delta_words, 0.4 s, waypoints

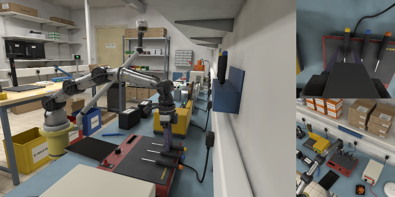R 92 350 637, 10 99 -3, -33 0 -94, 39. Camera 408, 1 24 97, 100 -2 0

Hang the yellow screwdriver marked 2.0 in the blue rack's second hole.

R right 0 cw 1 close 39
